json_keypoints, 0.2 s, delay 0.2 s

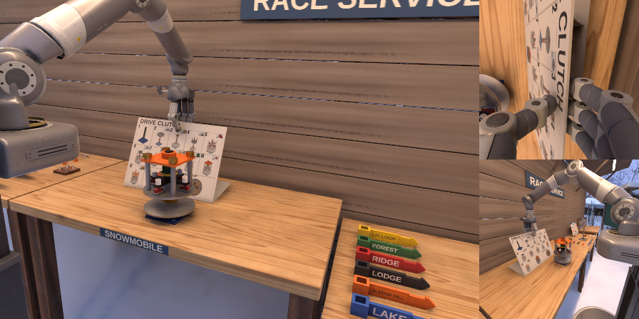R 718 -20 265, 0 0 -100, 100 -1 0, 0, tips 0 -15 175, 30 6 178, 0 8 177, -30 8 178. Base. Camera -411 -714 496, 90 34 -27, 36 -93 5
{"arm": {"points": [718.4, -19.8, 384.7, 707.9, -20.0, 264.8, 727.9, -20.2, 264.7], "thumb": [0.0, -14.5, 175.1], "index": [30.3, 6.4, 178.5], "middle": [0.0, 8.2, 177.4], "ring": [-30.3, 8.0, 177.8]}, "base": [0.0, 0.0, 0.000]}

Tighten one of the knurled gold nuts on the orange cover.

{"arm": {"points": [738.0, -20.0, 372.6, 728.1, -20.1, 252.6, 748.1, -20.4, 252.6], "thumb": [0.0, -5.1, 171.4], "index": [30.3, -2.3, 174.6], "middle": [0.0, 5.3, 176.2], "ring": [-30.3, 0.9, 174.9]}}
